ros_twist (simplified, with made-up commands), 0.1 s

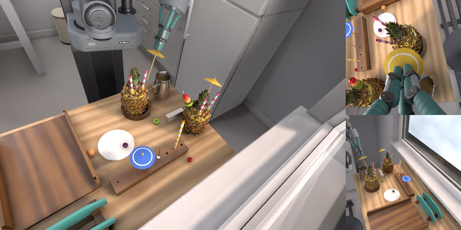R 309 209 271, 34 -40 -85, -73 -68 3, 5. Base. Camera 899 -20 638, -55 34 -77, 36 92 15

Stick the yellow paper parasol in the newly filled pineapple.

twist: {linear: {x: -0.006, y: -0.004, z: -0.006}, angular: {x: -0.03, y: 0.00, z: 0.00}}
gripper: {position: 0.006}
cmd_vel: {linear: {x: 0.000, y: 0.000}, angular: {z: 0.00}}
